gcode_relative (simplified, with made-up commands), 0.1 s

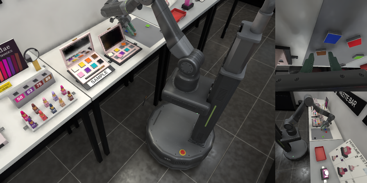R 523 -171 887, -62 -11 -78, 18 -98 0, 38. Camera -49 921 1708, 28 -58 -77, -89 -45 1

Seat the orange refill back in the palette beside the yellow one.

G91 G1 X-5.5 Y2.5 Z8.5 A-0.3 B-1.5 C-2.3 S34.0
